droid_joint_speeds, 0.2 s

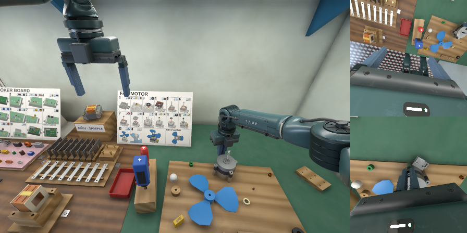R joints 85 18 -108 50 -81 73 16, 604 -181 85, 0 -1 -100, 25 -97 1, 8. L joints 137 36 -116 86 126 -97 44, 458 205 440, 0 0 -100, 0 -100 0, 110. Torso joints 438. Base. Camera 118 4 587, 84 4 -54, 5 -100 0

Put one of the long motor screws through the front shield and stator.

[0.02, 0.03, 0.00, 0.07, -0.01, 0.00, 0.03, 1.00, 0.01, 0.00, 0.00, 0.01, 0.00, 0.00, 0.01, 0.00, 0.000, 0.000, 0.000, 0.00]
